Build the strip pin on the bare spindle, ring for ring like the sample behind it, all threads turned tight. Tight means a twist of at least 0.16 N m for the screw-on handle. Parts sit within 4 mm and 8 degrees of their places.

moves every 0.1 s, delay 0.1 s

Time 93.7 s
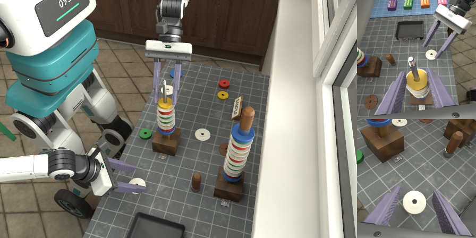C550 R469704363558577527543500410068e358635330 L490659400492576436401500513042e496633514

hold
hold
hold
L500499502
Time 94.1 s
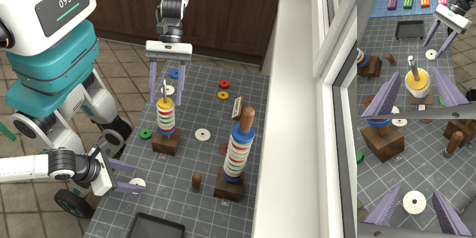C550 R469704363558577527543500410068e358635330 L490659400492576436401500513067e496633514

L501500512
L503503523501499500500
L507512529500498500500
L511522529500497500500
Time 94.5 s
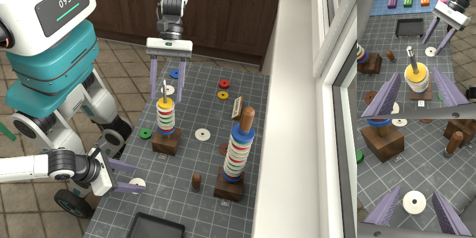C550 R469704363558577527543500410068e358635330 L490660405492577436401500512067e496633519

L518532523500495500500
L524538514500493500500
L528541506500493500500
L531540501500492500500
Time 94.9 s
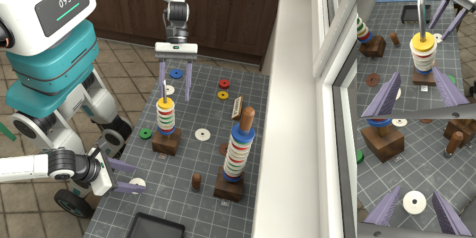C550 R469704363558577527543500410068e358635330 L498673415497576436400500505067e491638531

L532539496501492500500
L531539493501492500500
L530538491500491500500
L527536491500491499500
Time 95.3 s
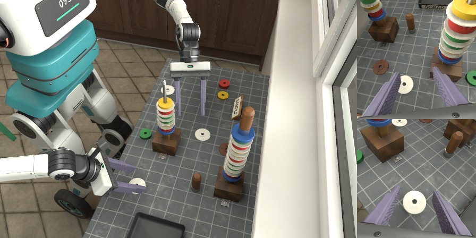C550 R469704362558577527543500410068e358635330 L512691414504577436400500493067e489644529

L521528492500493499500
L515519494500495500500
L508509497
hold
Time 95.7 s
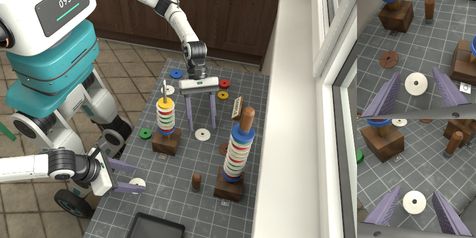C550 R469704363558577527543500410068e358635330 L521704410511577437401499483067e487649523

hold
hold
L500509501
L500517501
